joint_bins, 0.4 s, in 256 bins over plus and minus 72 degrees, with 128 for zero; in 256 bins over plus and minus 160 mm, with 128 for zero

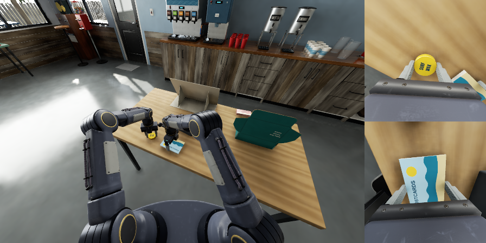R joints -32 72 -8 65 -12 53 -26, 537 71 22, 0 0 -100, 89 -46 0, 99. L joints 9 61 10 66 -35 57 25, 607 227 21, -1 0 -100, 15 -99 0, 56. Torso joints 509. Base. Head 0 46. Camera 56 2 744, 69 0 -72, 0 -100 0

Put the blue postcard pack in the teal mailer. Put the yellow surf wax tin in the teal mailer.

127 106 130 148 125 130 119 212 123 108 129 148 130 130 132 116 128 128 128 128 128 128
